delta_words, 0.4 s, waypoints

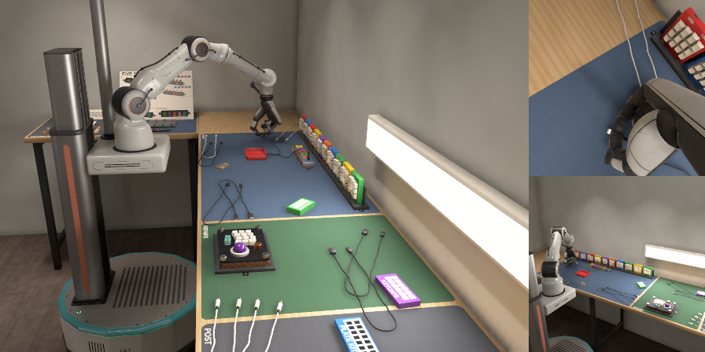R -32 633 2282, -51 85 -17, 74 53 43, 0, tips 25 52 155, 26 77 157, 9 64 88, -14 61 79, -31 60 72. Base. Camera 659, 0 35 94, 100 -1 0

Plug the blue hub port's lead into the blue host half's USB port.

R left 27 down 12 away 45 tipaway 0 open 1t501509495i501496499m500500501r500500500l500501499 B500500500
